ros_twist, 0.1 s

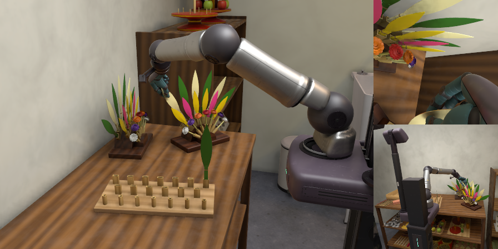R 636 -289 225, -34 -43 -84, 86 -51 -8, 0, tips 17 43 123, 22 55 124, 3 53 121, -10 40 67, -22 39 60. Base. Camera 155 998 619, 28 -89 -35, -96 -29 -1

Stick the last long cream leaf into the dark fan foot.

twist: {linear: {x: -0.005, y: -0.002, z: -0.008}, angular: {x: 0.00, y: 0.00, z: 0.00}}
gripper: {position: 0.000}
thumb: {thumb_x: 0.000, thumb_y: 0.000, thumb_z: 0.000}
index: {index_x: 0.000, index_y: 0.000, index_z: 0.000}
middle: {middle_x: 0.000, middle_y: 0.000, middle_z: 0.000}
ring: {ring_x: 0.000, ring_y: 0.000, ring_z: 0.000}
little: {little_x: 0.000, little_y: 0.000, little_z: 0.000}
cmd_vel: {linear: {x: 0.000, y: 0.000}, angular: {z: 0.00}}
